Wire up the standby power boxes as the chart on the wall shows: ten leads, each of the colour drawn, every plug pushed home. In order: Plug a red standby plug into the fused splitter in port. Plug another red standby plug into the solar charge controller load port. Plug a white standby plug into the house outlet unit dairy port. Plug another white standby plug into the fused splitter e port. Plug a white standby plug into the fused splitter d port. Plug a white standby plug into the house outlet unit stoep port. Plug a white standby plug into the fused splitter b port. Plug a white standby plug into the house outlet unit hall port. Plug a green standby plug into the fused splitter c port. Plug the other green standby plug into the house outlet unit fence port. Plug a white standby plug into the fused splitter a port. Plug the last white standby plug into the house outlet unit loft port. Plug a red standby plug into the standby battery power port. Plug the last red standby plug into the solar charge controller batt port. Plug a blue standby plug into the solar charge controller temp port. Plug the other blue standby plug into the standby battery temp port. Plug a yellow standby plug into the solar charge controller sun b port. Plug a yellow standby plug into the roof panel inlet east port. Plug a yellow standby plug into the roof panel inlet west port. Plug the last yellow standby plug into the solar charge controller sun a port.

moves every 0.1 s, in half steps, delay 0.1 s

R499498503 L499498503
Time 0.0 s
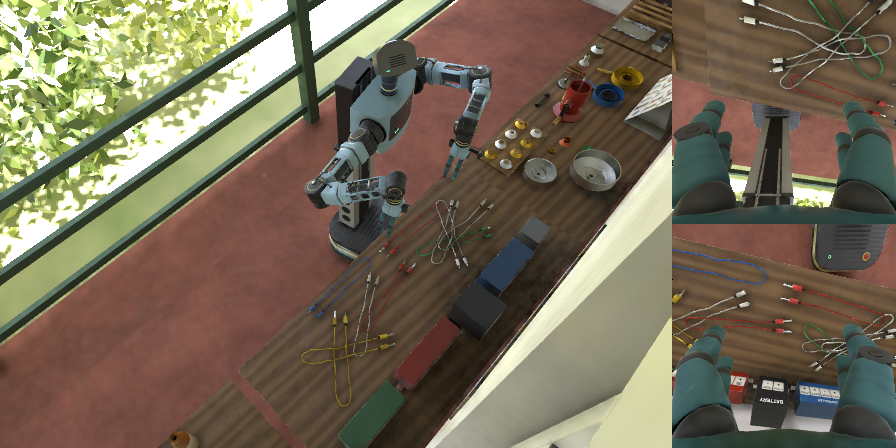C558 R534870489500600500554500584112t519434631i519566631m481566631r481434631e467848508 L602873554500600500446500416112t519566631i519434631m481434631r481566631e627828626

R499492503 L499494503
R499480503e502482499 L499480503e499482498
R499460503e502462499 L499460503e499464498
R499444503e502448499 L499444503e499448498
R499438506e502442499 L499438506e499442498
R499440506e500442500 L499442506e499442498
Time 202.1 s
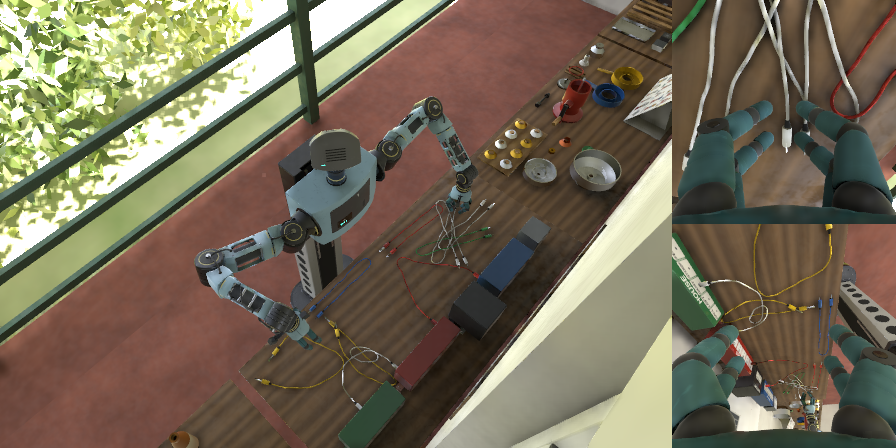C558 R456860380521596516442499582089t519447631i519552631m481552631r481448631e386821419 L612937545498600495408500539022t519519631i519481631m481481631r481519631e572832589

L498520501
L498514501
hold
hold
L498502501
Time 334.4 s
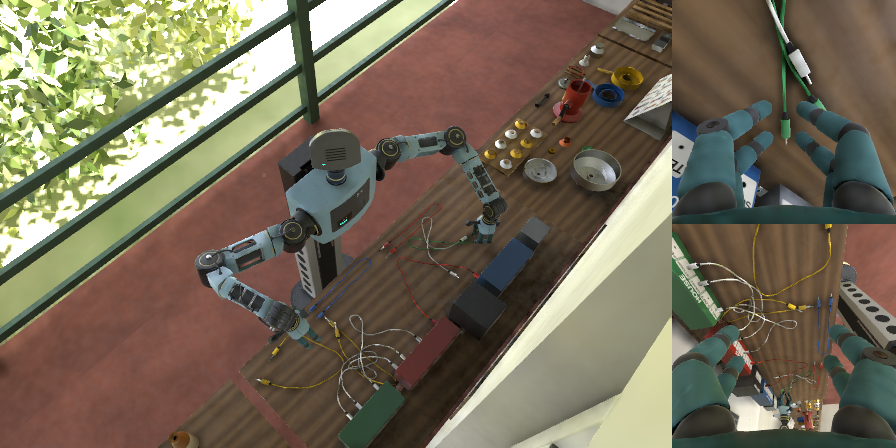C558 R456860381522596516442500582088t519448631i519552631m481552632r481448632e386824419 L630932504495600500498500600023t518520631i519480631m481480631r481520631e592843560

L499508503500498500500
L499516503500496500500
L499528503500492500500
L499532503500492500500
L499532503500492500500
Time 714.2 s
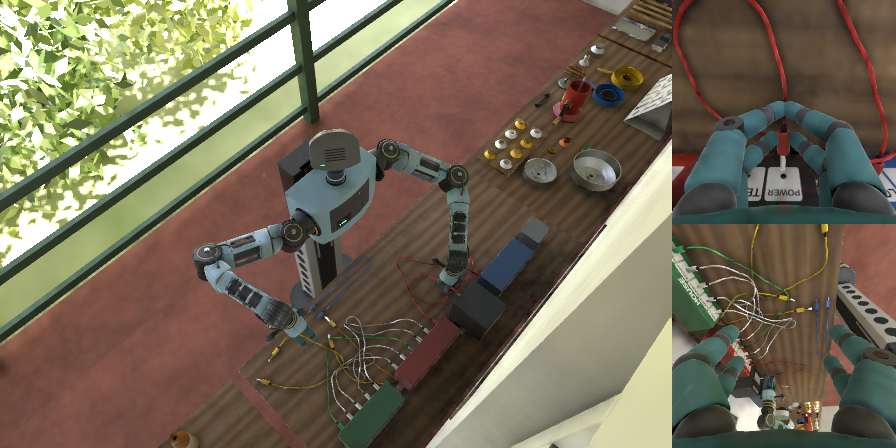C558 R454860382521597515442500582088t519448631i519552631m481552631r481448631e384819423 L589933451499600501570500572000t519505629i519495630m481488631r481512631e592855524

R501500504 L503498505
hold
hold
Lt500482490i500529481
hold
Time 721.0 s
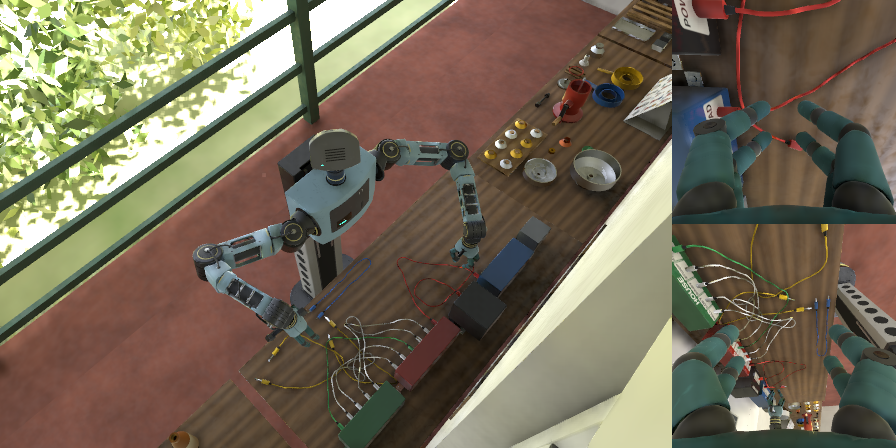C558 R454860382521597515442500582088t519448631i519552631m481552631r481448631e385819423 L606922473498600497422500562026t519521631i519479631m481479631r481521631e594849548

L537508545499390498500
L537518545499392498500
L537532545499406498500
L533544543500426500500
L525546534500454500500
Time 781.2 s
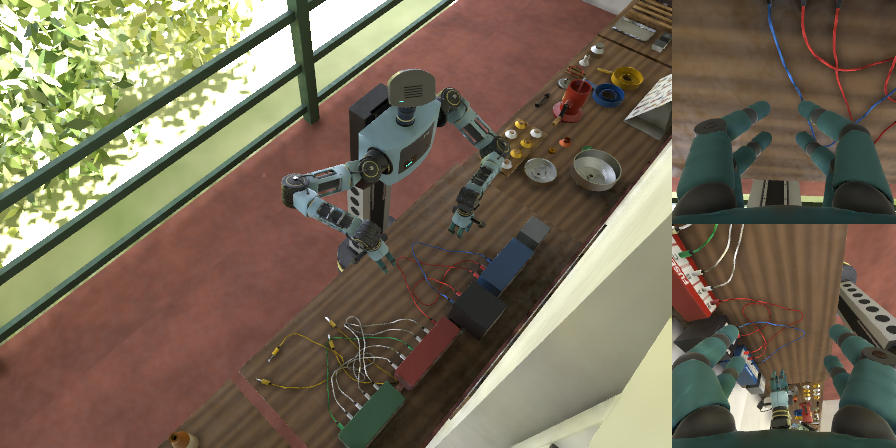C558 R519860445522596516442500582088t519448631i519552631m481552631r481448631e449815486 L604909499504600497433500426026t519521631i519479631m481479631r481521631e641866566

B498492500
B497486500
B497480500
B496475500
B494470501
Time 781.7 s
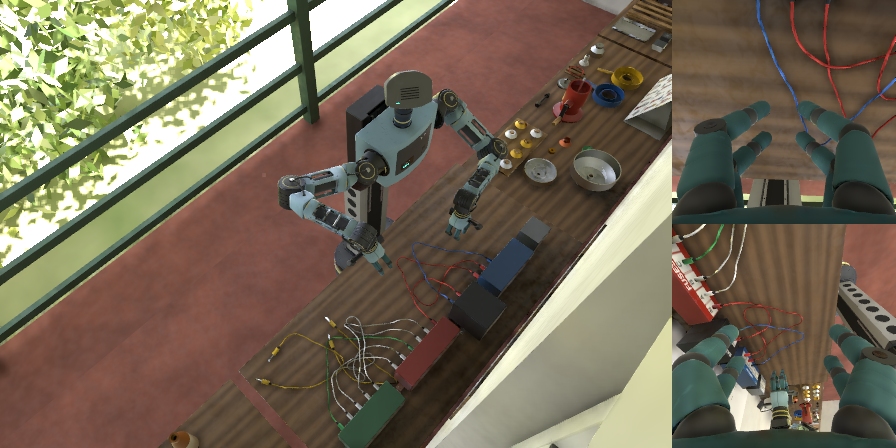C558 R515859443522596515442500582088t519448631i519552631m481552631r481448631e445815483 L600909496504600497433500426026t519521631i519479631m481479631r481521631e636866562

B493464501
B492459500
B491455500
B490452501
B490448501
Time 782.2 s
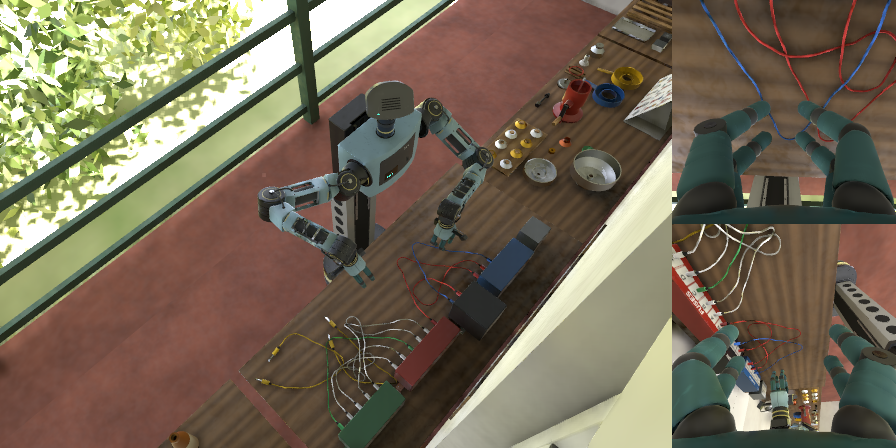C558 R498860431522596515442500581088t519448631i519552631m481552631r481448631e428815471 L583909484504600497433500426026t519521631i519479631m481479631r481521631e619866551

B489445500
B489442500
B488440501
B488438501
B488437500
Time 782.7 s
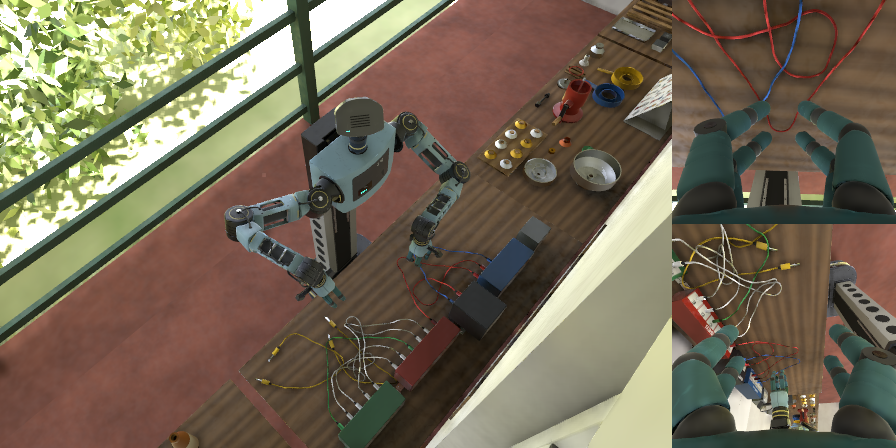C558 R473860413522596516442500581088t519448631i519552631m481552631r481448631e403815453 L558909466504600497433500426026t519521631i519479631m481479631r481521631e594866534

B488437500
B487437501
B488437501
R501498504 B488438501
B488440500
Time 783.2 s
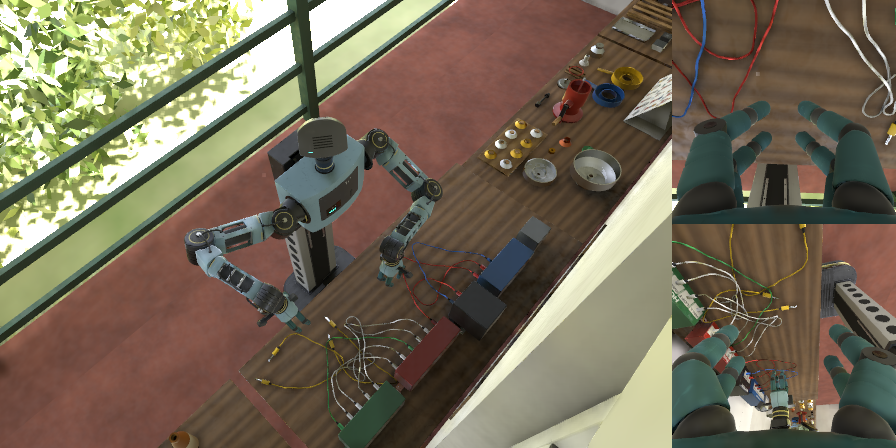C558 R444860393522596516442500581088t519448631i519552631m481552631r481448631e374815433 L529909447504600497433500426026t519521631i519479631m481479631r481521631e565866514

B489442500
B489444501
B490447501
B490451500
B491455500
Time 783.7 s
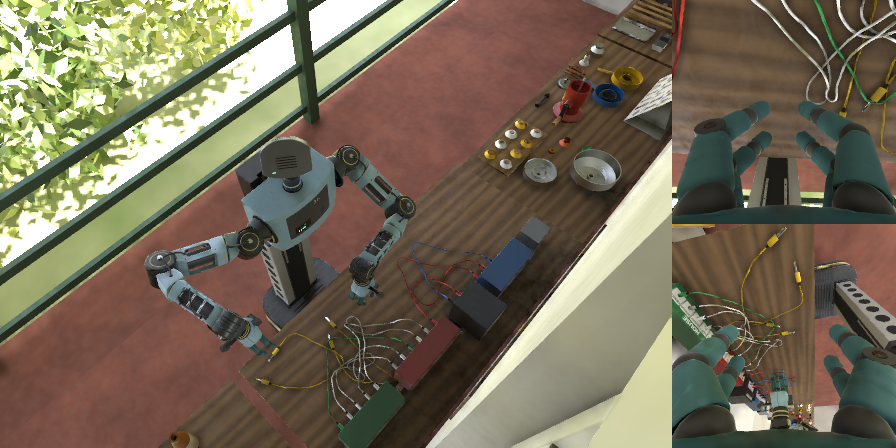C558 R419860374522596516441500581088t519448631i519552631m481552631r481448631e348815414 L503909428504600497433500426026t519521631i519479631m481479631r481521631e539866496

B492459501
B493464501
B494469500
B495475500
B496480500
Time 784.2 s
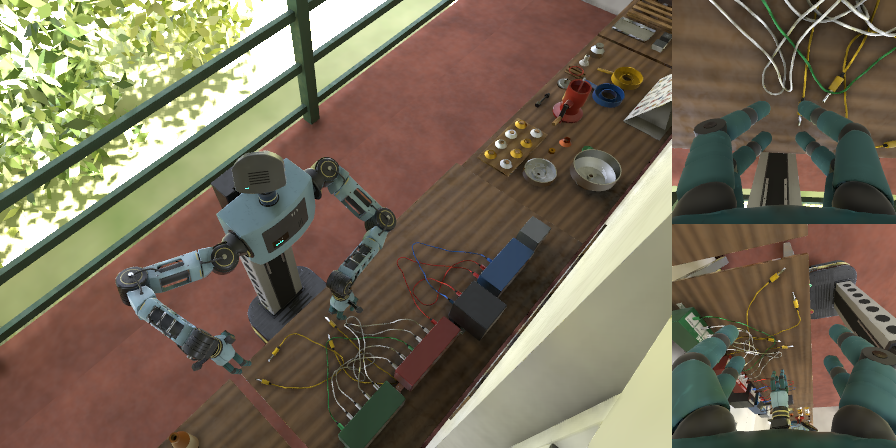C558 R401860362522596516441500581088t519448631i519552631m481552631r481448631e331816402 L485909416504600497433501425026t519521631i519479631m481479631r481521631e521866484

B497485500
B498491500
hold
hold
L502502503
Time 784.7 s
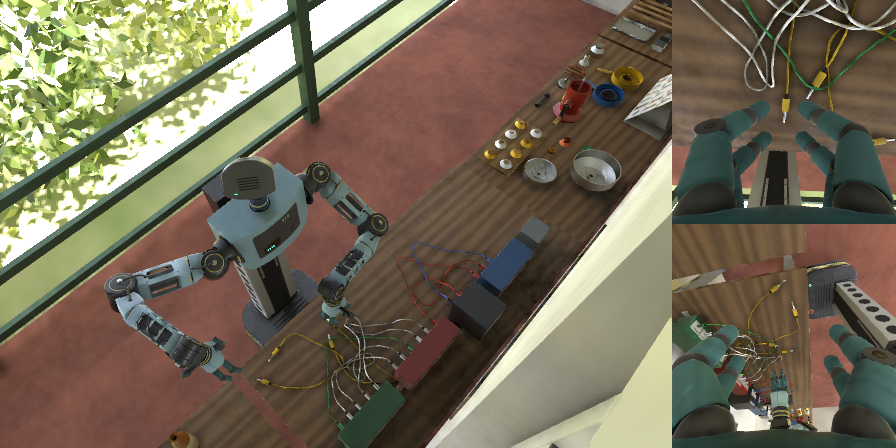C558 R395860357522596516441500581088t519448631i519552631m481552631r481448631e325815398 L479909412504600497433501425026t519521631i519479631m481479631r481521631e515866480

L500518500500502500500
L496538498500504500500
L498566497500506500500
L498586497498510501500
L501592497497510499500
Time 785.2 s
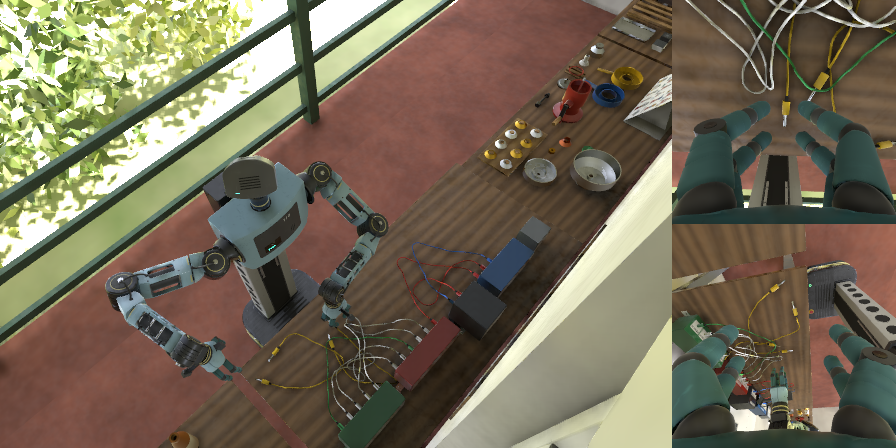C558 R395860358522596516441500581088t519448631i519552631m481552631r481448631e325815398 L480914411504600497432501427026t519521631i519479631m481479631r481521631e514868480

L502586499497510499500
L501568497
L499550498e492510503
L498528501
hold
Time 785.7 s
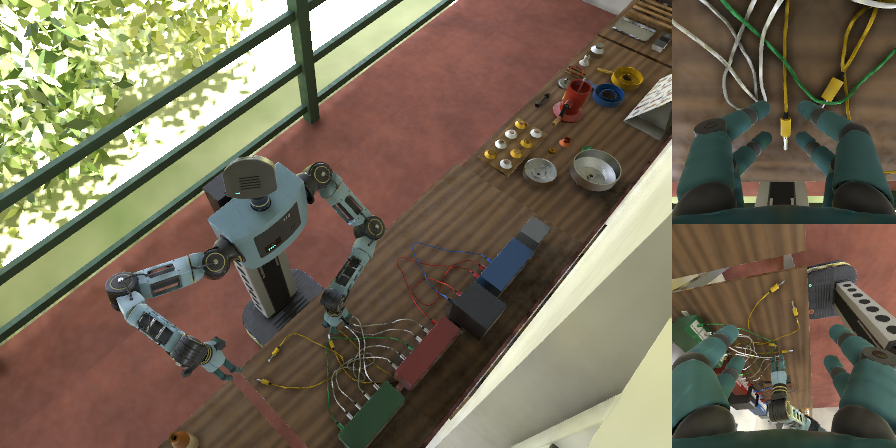C558 R395860358522596516441500581088t519448631i519552631m481552631r481448631e325815398 L480930410504600497428500430026t519521631i519479631m481479631r481521631e511872481

hold
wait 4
L498498501
hold
hold
hold
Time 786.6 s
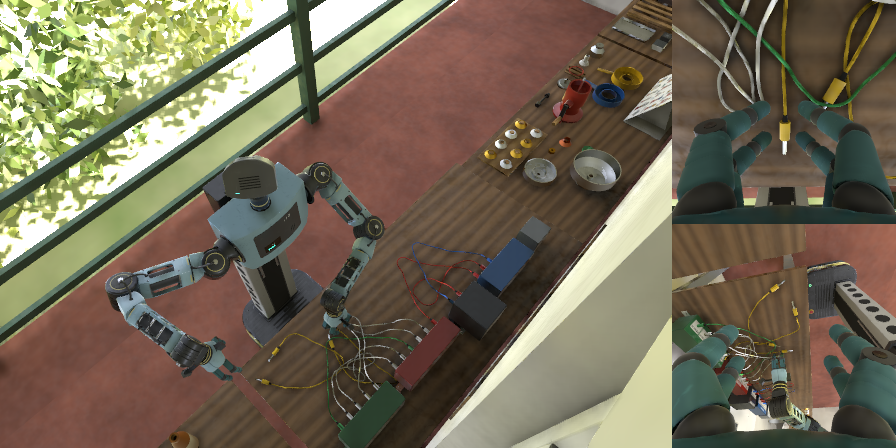C558 R395860358522596516441500581088t519448631i519552631m481552631r481448631e325815398 L480932410504600496428500431026t519521631i519479631m481479631r481521631e511873481

L497508502
L494518502
L492528503
L494534502
L497534502
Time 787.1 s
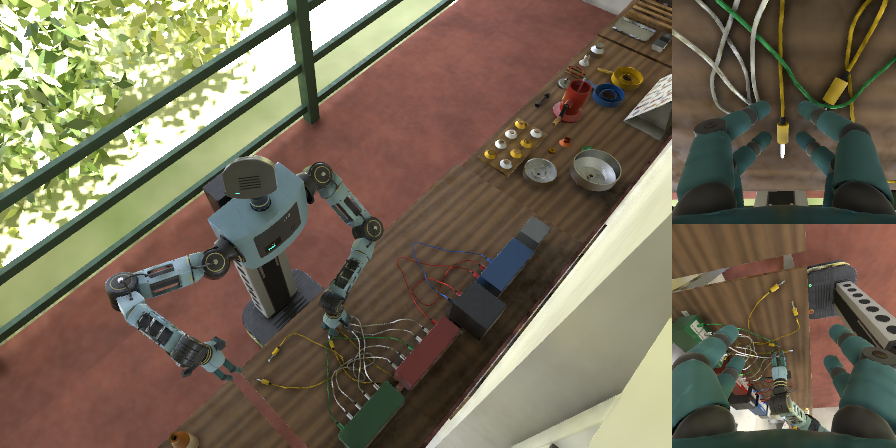C558 R395860358522596516441500581088t519448631i519552631m481552631r481448631e325815398 L479934410504600496428500431026t519521631i519479631m481479631r481521631e510873481

L498530504
L498522504
L499514503
hold
hold
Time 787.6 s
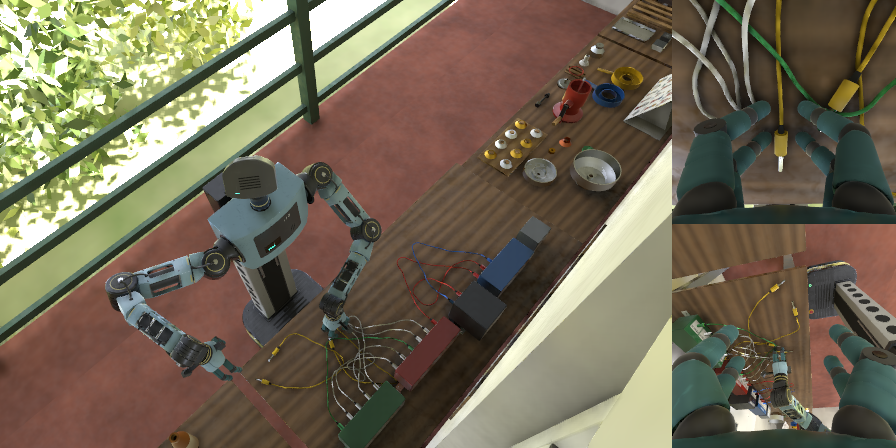C558 R395860358522596516441500581088t519448631i519552631m481552631r481448631e325815398 L478940410504600496428500431026t519521631i519479631m481479631r481521631e509875481

Lr500501500
hold
hold
Lt500495500i500504500m500505500r500495500
hold
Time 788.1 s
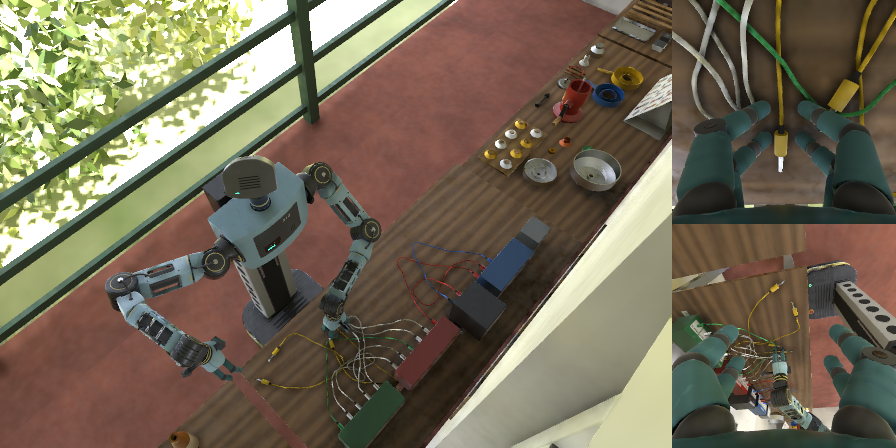C558 R395860358522596516441500581088t519448631i519552631m481552631r481448631e325815398 L478940410503600496428500431026t519521631i519479631m481479631r481521631e509875481

Lt500495500i500504500
Lt500495500i500504500m500505500r500495500
Lt500495500i500504500m500505500r500495500
Lt500495500i500504500m500505500r500495500
Lt500495500i500504500m500505500r500495500
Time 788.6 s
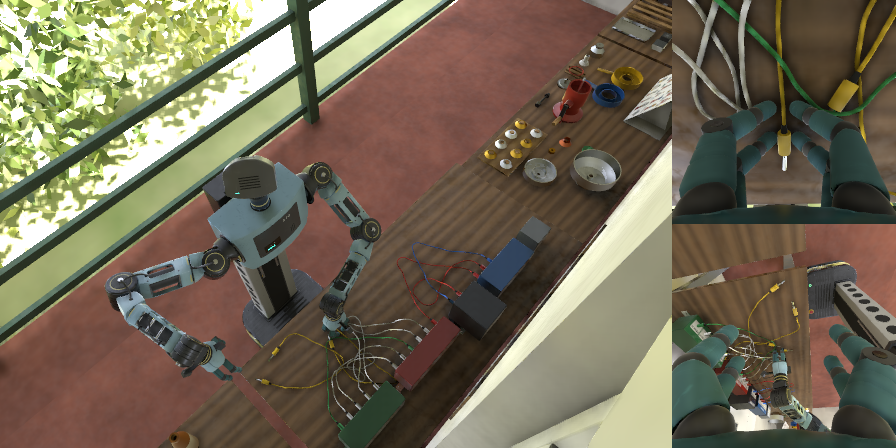C558 R395860358522596516441500581088t519448631i519552631m481552631r481448631e325815398 L478940410503600496428500431011t519512631i519485631m481486631r481516631e509875481

Lt500495500i500504500m500500499r500499500
Lt500495500i500504501m500499500
L502502503t500495500i500504500
Lt500495500i500505500
Lt500494500i500506500
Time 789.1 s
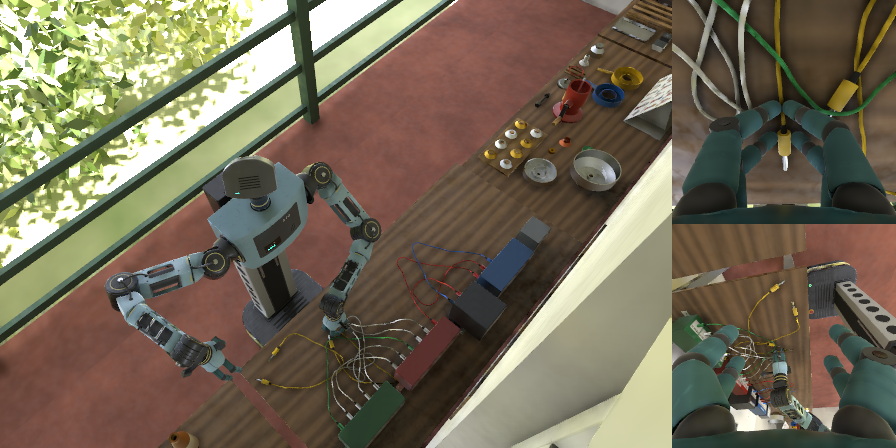C558 R395860358522596516441500581088t519448631i519552631m481552631r481448631e325815398 L478940410503600496428500431000t519506632i519490632m481486631r481515631e509875481

Li500507499
Lt500496499i500508499
Lt500488494i500516492m500512495r500487495
Lt500481489i500527485m500524489r500476489
Lt500475484i500535477m500532482r500468482
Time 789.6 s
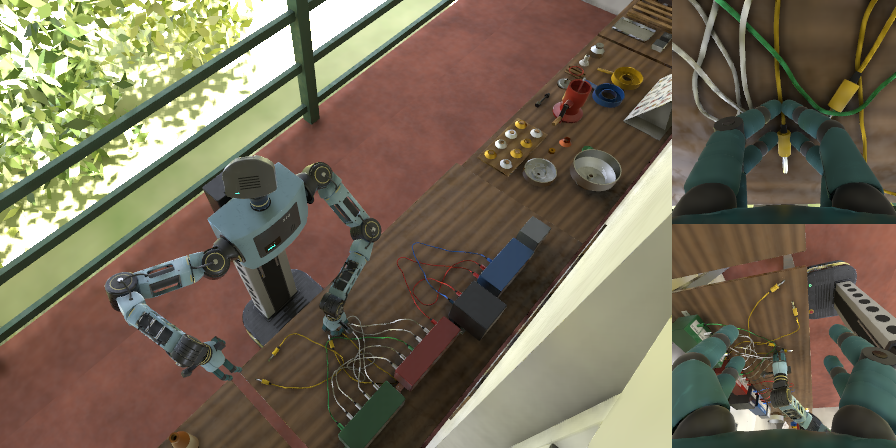C558 R395860358522596516441500581088t519448631i519552631m481552631r481448631e325815398 L478940410504600496428500431000t519504633i519490633m481487631r481513631e509875481

Lm500530482
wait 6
L499490506
L494478509
L488464518
L477454527
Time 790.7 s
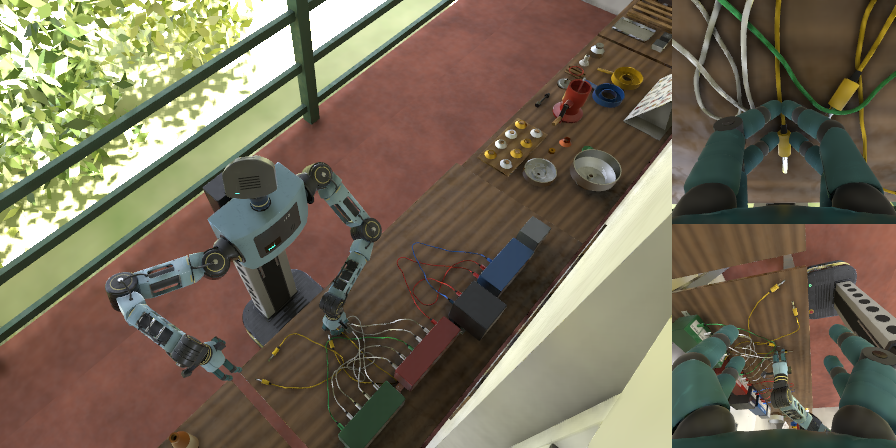C558 R395860358522596516441500581088t519448631i519552631m481552631r481448631e325815398 L478939411504600496428500431000t519504632i519491633m481488630r481512631e509875482

L466450542501510502500i500534477e518490512
L457450555502522503500e521488513
L458452567505536504500
L463450571507546503500
L479446572507550503500
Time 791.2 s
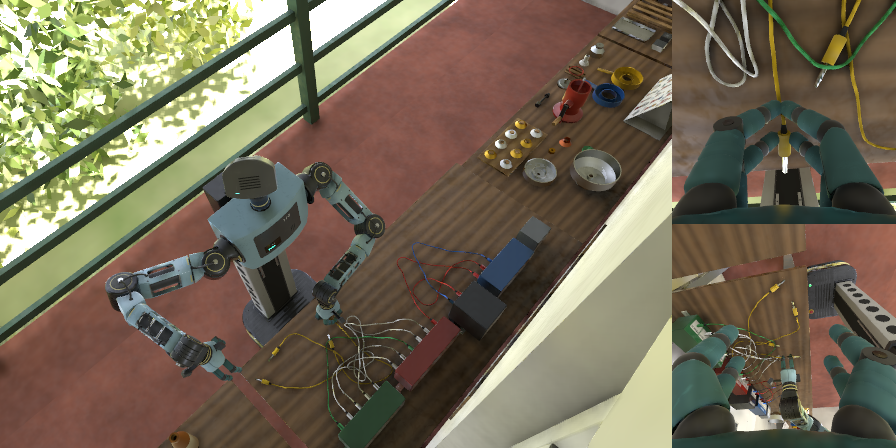C558 R395860358522596516441500581088t519448631i519552631m481552631r481448631e325816398 L471929419502600496422499438000t519503632i519491633m481488630r481512631e513874485

L496442570507552503500
L510442565507546503500
L518446555506538501500
L517456544506526501500
L515466533
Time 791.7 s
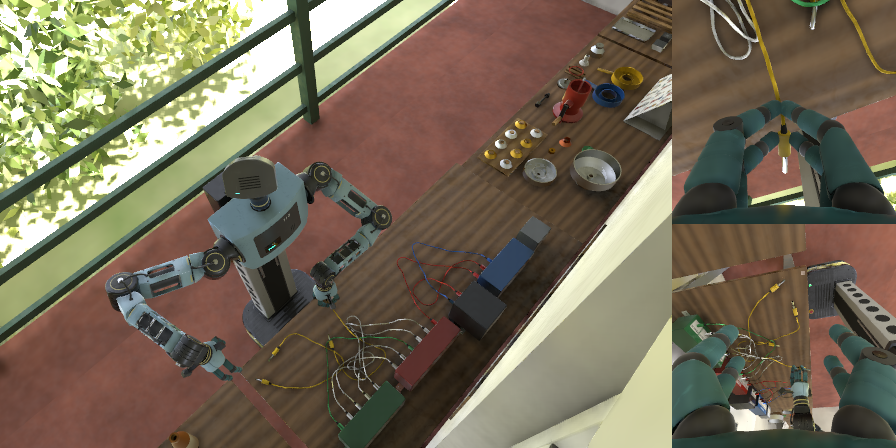C558 R395860358522596516441500581088t519448631i519552631m481552631r481448631e325816398 L470918432500600499406500466000t519503632i519491633m481488630r481512631e519869491

hold
L503490512
hold
hold
hold
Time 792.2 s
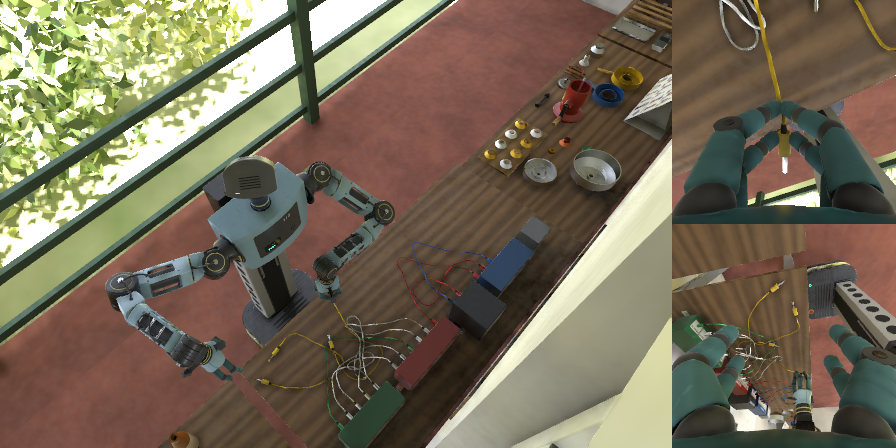C558 R395860358522596516441500581088t519448631i519552631m481552631r481448631e325816398 L472914436500600500404500472000t519503632i519491633m481488630r481512631e522867493

hold
B499500500
B498500500
B497501500
B496502500
B495502500
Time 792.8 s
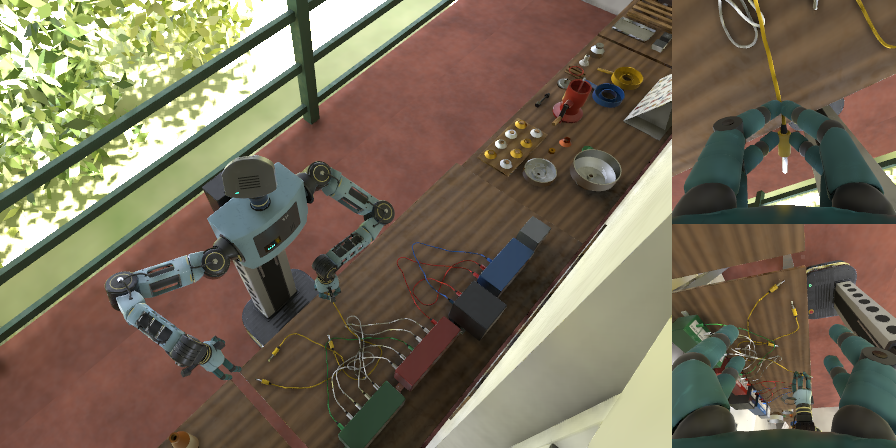C558 R395860358522596516441500581088t519448631i519552631m481552631r481448631e324816398 L472914437500600501404500472000t519503632i519491633m481488630r481512631e521867494

B494503500
B493503500
B492503500
B492503500
B492504499
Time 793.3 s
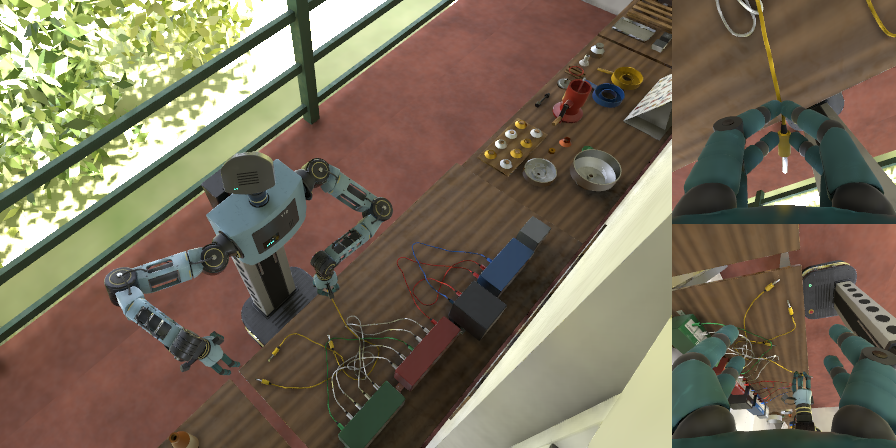C558 R393860362522596516441500581088t519448631i519552631m481552631r481448631e323816402 L470914440500600501404500472000t519503632i519491633m481488630r481512631e520867497

B491504499
B490504500
B490504500
B491504500
B491504500
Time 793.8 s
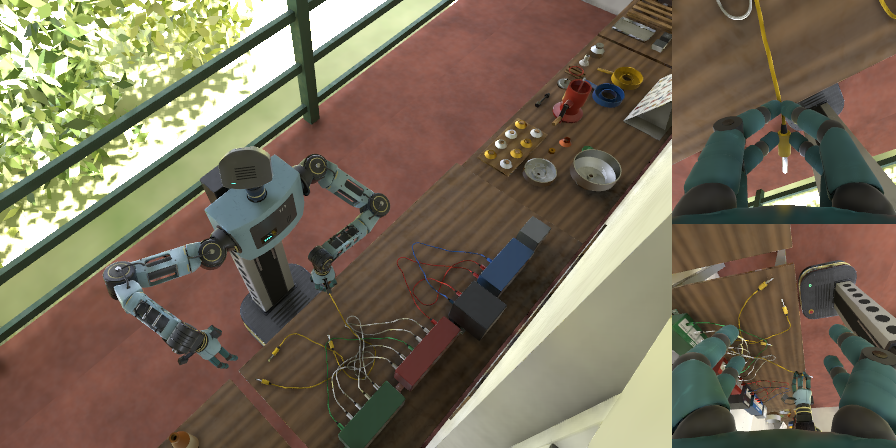C558 R391860367522596516441500581088t519448631i519552631m481552631r481448631e321816407 L468914445500600501404500472000t519503632i519491633m481488630r481512631e518867502

B490504500
B490504500
B491504500
B491504500
B492504500
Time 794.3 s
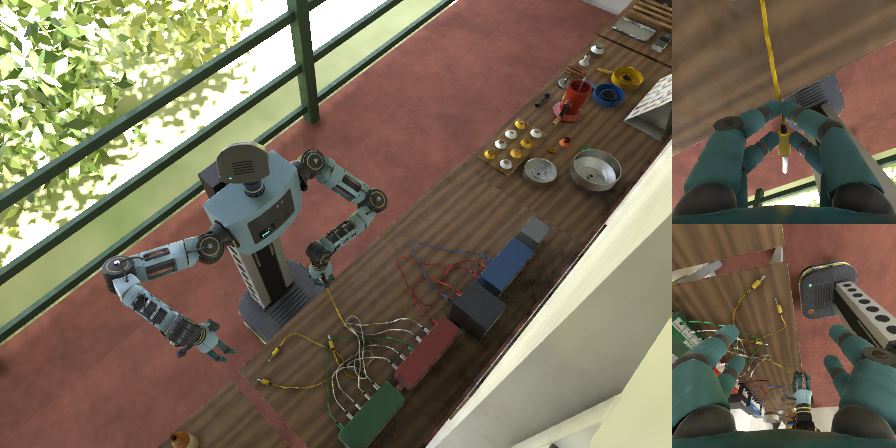C558 R389860373522596516441500581088t519448631i519552631m481552631r481448631e319816412 L466914450500600501404500472000t519503632i519491633m481488630r481512631e515867507

B493503500
B493503500
B494502500
B495502499
B496502499
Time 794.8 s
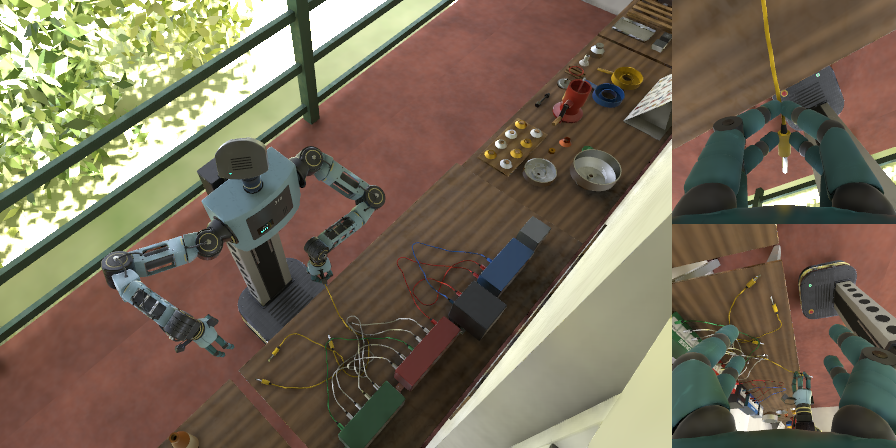C558 R387860376522596516441500581088t519448631i519552631m481552631r481448631e317816416 L464914454500600501404500472000t519503632i519491633m481488630r481512631e514867511

B497502500
B498501500
hold
B499500500
hold
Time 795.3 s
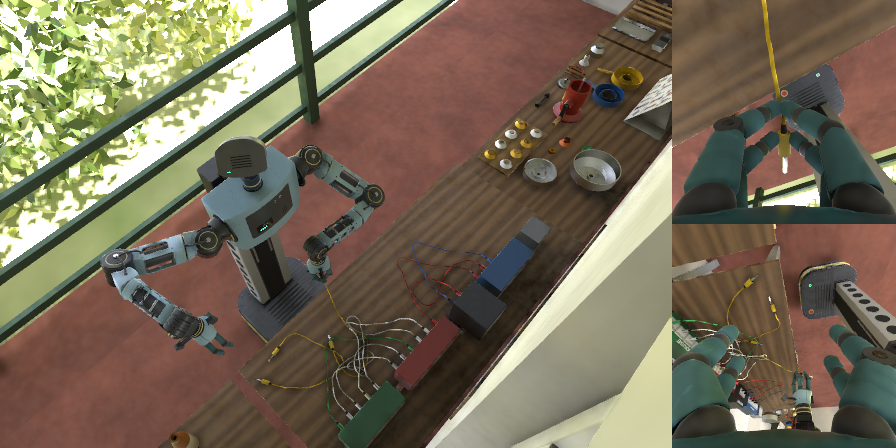C558 R386860378522596516442500581088t519448631i519552631m481552631r481448631e316816418 L464914455500600501404500472000t519503632i519491633m481488630r481512631e513867513

B498501500
B497501500
B496502500
B495502500
B494502500
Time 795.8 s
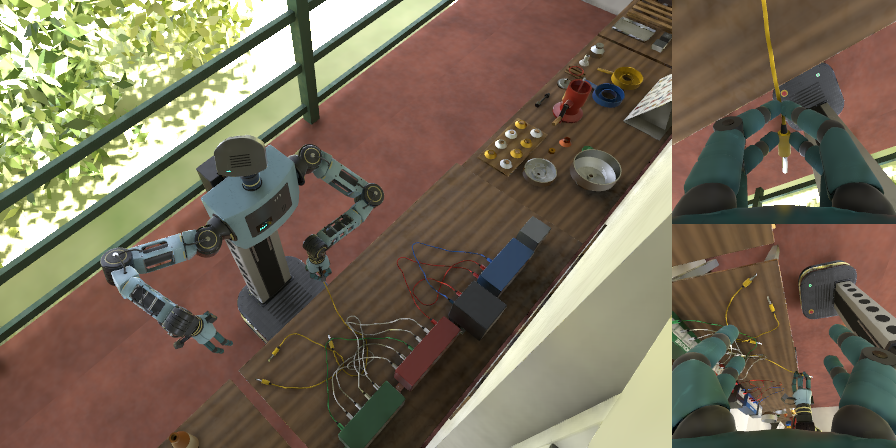C558 R386860379522596516442500581088t519448631i519552631m481552631r481448631e316816419 L463914457500600501404500472000t519503632i519491633m481488630r481512631e513867514

B493503500
B493503500
B492503500
B492504500
B491504500
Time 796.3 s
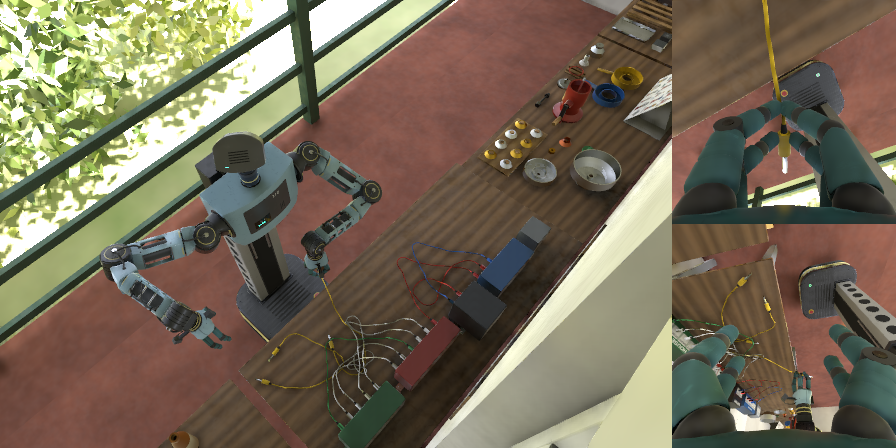C558 R384860383522596516442500581088t519448631i519552631m481552631r481448631e314816423 L461914461500600501404500472000t519503632i519491633m481488630r481512631e511867518

B491504500
B490504500
B490504500
B490504500
B491504499
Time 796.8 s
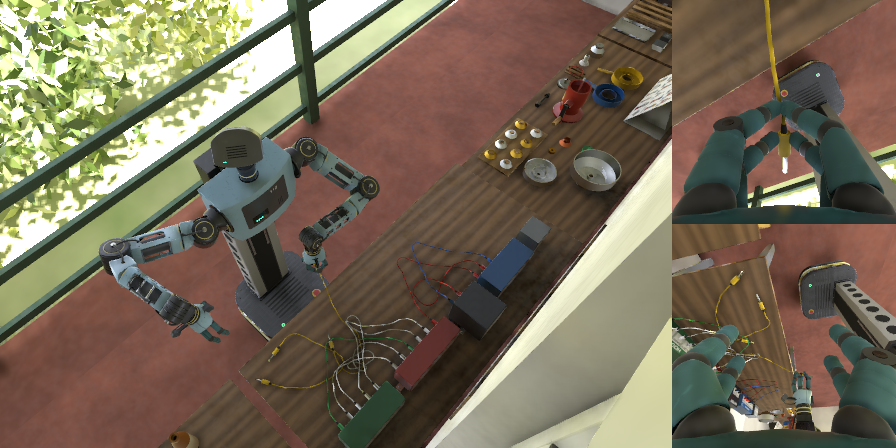C558 R382860388522596516442500581088t519448631i519552631m481552631r481448631e312816428 L459914466500600501404500472000t519503632i519491633m481488630r481512631e509867523

B491504499
B490504500
B491504500
B492504500
B492504500
